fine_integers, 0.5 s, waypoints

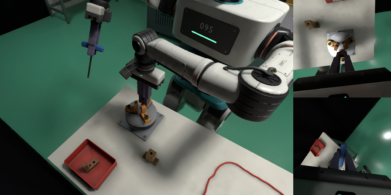R 427 -298 247, 45 8 -89, -65 -66 -38, 17. L 370 -59 115, 0 0 -100, 21 -98 0, 15. Base. Camera 668 251 634, -46 -46 -76, -72 69 2
42680,-29804,24652,-25852,11468,-5627,1718,36962,-5934,11502,-31231,-3371,-25,1478,0,0,0

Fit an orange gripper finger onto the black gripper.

42671,-29798,24671,-25851,11466,-5628,15,36956,-5940,11102,-31185,-3367,-114,2978,0,-2,0
